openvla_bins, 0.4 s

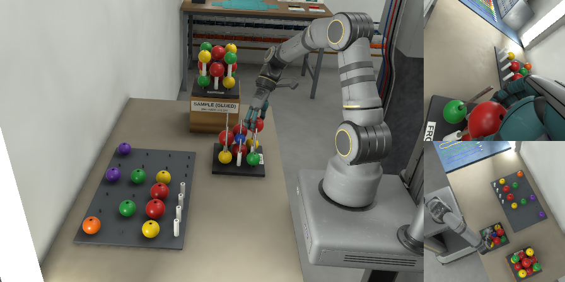R 141 -53 1232, -4 85 52, -61 39 -69, 45, tips 12 9 105, 18 66 105, 3 67 105. Base. Camera 747, 4 -85 -53

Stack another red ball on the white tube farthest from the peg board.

127 149 142 128 128 128 95 128 128 128 128 128 128 128 128 128 128 128 128
